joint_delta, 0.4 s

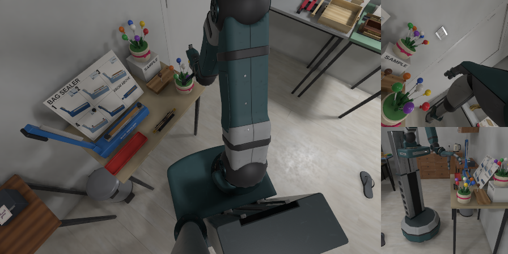R joints 4 35 128 -50 -6, 621 -25 293, 49 -10 -87, 87 3 49, 96, tips 15 -12 123, 21 104 125, 4 106 125. Torso joints 809. Camera -2 156 938, 40 -11 -91, -27 -96 0

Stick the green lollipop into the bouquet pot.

R523464504548520500t500500500i500502500m500500500
